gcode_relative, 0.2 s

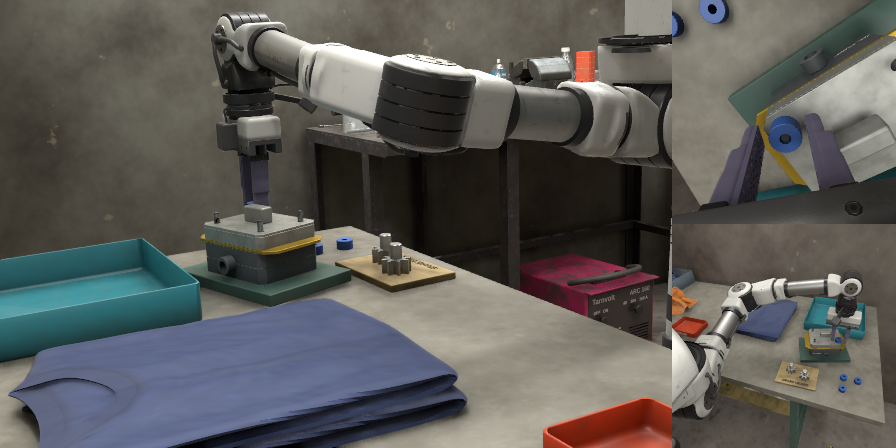R 744 -134 99, 1 -1 -100, -35 94 -1, 34. Base. Camera 696 1056 328, -5 -97 -22, -100 6 -6

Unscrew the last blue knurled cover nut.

G91 G1 X-0.2 Y-0.1 Z0.3 A0.0 B0.0 C-0.2 S0.4
